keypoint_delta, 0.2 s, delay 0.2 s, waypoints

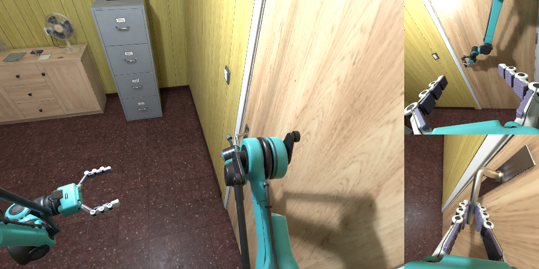R 201 842 744, 30 66 69, 93 -35 -7, 15. L -291 612 386, 89 7 44, 43 14 -89, 116. Camera 1814, 0 70 72, 100 0 0

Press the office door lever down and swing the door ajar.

R482501499517498495488509497 L500500500501499499501499499
